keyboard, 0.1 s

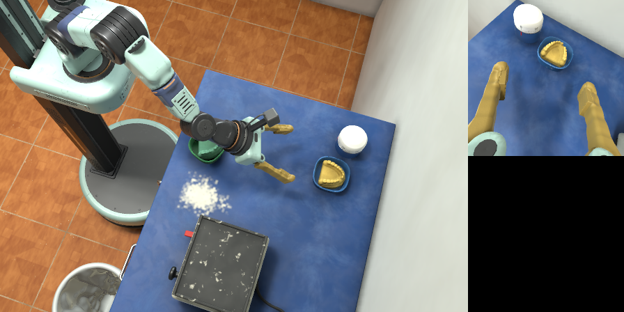R 120 888 338, 79 61 -1, -2 0 -100, 95. Camera 978, 1 94 35, 100 -1 0

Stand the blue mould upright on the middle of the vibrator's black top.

> d23 f2 s5 l2
